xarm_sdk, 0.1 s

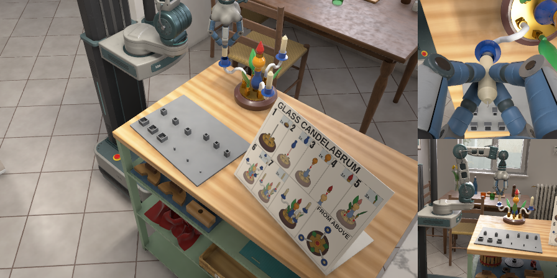R 455 81 228, 0 -1 -100, 63 -77 1, 13, tips 0 -17 155, 16 0 156, 0 15 156, -16 0 156. Base. Camera 1267 -898 1042, -47 51 -72, 74 67 0
arm.set_servo_cartesian([454.6, 81.3, 228.3, 179.7, 0.4, 39.3])
arm.set_gripper_position(69)
arm.move_thumb(0.0, -16.7, 155.4)
arm.move_index(16.0, 0.0, 156.0)
arm.move_middle(0.0, 15.4, 156.3)
arm.move_ring(-16.1, 0.0, 156.2)
base.move(0.0, 0.0, 0.0)

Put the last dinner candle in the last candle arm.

arm.set_servo_cartesian([455.3, 80.8, 225.2, 179.7, -0.1, 39.3])
arm.set_gripper_position(0)
arm.move_thumb(0.0, 7.3, 140.3)
arm.move_index(-21.9, 0.0, 126.1)
arm.move_middle(0.0, -22.5, 126.3)
arm.move_ring(21.9, 0.0, 126.2)
